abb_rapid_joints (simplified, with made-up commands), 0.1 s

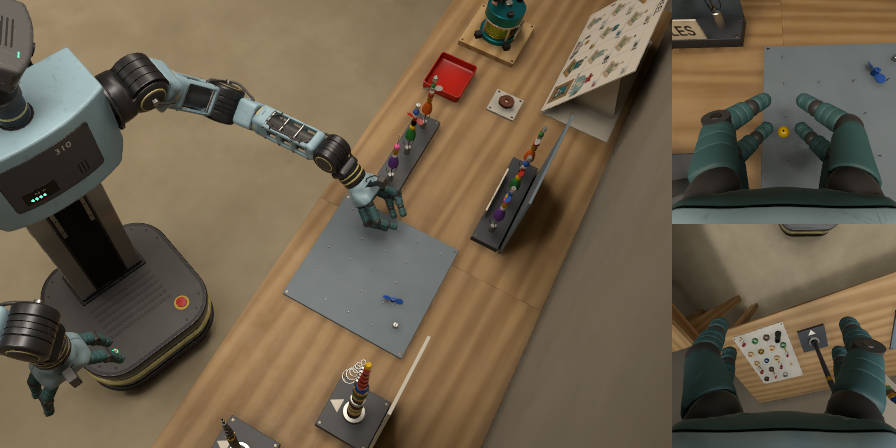R joints 129 33 -111 81 -59 97 134, 499 -172 1132, 0 0 -100, 0 100 0, 112, tips 19 -66 131, 19 66 131, -19 66 131, -19 -66 131. L joints -8 39 21 92 39 -44 91, 531 563 833, 78 22 -59, 27 -96 0, 25, tips 19 20 131, 19 -21 131, -19 -20 131, -19 21 131. Torso joints 665. Base. Camera 966 -86 2239, -32 34 -88, 66 75 5
T_ROB_R: MoveAbsJ [129.2,33.3,-110.8,81.3,-58.7,97.3,134.1], v10, fine, tool0;
T_ROB_R: g_MoveTo 111.7;
T_ROB_R: Set_thumb [18.6,-65.8,131.2];
T_ROB_R: Set_index [18.6,65.7,131.2];
T_ROB_R: Set_middle [-18.6,65.7,131.2];
T_ROB_R: Set_ring [-18.6,-65.7,131.2];
T_ROB_L: MoveAbsJ [-7.6,39.0,21.3,92.1,38.6,-43.5,91.0], v10, fine, tool0;
T_ROB_L: g_MoveTo 25.1;
T_ROB_L: Set_thumb [18.6,20.2,131.1];
T_ROB_L: Set_index [18.6,-21.1,131.2];
T_ROB_L: Set_middle [-18.6,-20.4,131.3];
T_ROB_L: Set_ring [-18.6,20.6,131.1];
Set_torso [665.3];
Set_base [0.0,0.0,0.0];

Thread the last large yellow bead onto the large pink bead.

T_ROB_L: MoveAbsJ [-7.7,38.3,20.7,90.9,38.4,-41.9,90.3], v50, fine, tool0;
T_ROB_L: g_MoveTo 25.5;
T_ROB_L: Set_index [18.6,-21.8,131.1];
T_ROB_L: Set_middle [-18.6,-21.1,131.2];
T_ROB_L: Set_ring [-18.6,20.7,131.1];
